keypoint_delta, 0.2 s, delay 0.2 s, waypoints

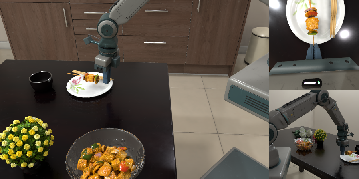R -114 517 821, -11 99 5, 39 0 92, 2. Camera 580, -1 57 82, 100 1 0

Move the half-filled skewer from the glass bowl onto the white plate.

R496510505502499507498499498
